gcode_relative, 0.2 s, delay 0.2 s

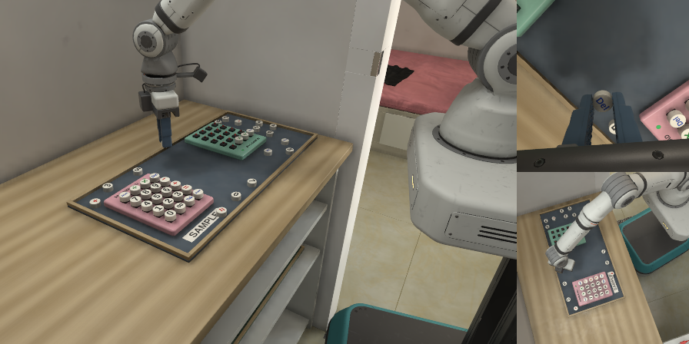R 694 36 74, -1 0 -100, -66 75 1, 19. Base. Camera 278 765 482, 22 -83 -51, -96 -28 4

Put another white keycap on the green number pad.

G91 G1 X-36.4 Y-31.5 Z-0.7 A0.0 B-0.4 C0.8 S0.0
